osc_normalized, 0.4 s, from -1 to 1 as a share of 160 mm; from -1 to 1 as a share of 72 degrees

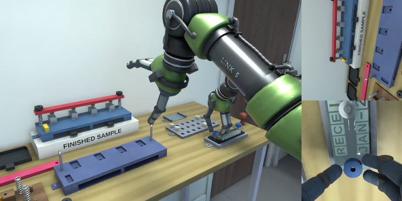R 573 -148 56, 0 0 -100, -100 0 0, 25, tips 0 -21 144, 12 21 146, -12 22 146. L 520 221 290, 83 0 -55, -55 0 -83, 126, tips 0 75 145, 12 -74 147, -12 -74 147. Base. Camera 42 534 471, 77 -54 -34, -57 -82 2

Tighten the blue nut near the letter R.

[-0.003, 0.004, -0.009, 0.000, 0.000, -0.003, 0.62, 0.000, 0.027, -0.001, 0.000, -0.025, -0.001, 0.000, -0.027, 0.004, 0.000, 0.000, 0.000, 0.000, 0.000, 0.000, -1.00, 0.000, 0.000, 0.000, 0.000, 0.000, 0.000, 0.000, 0.000, 0.000, 0.000, 0.000, 0.000]
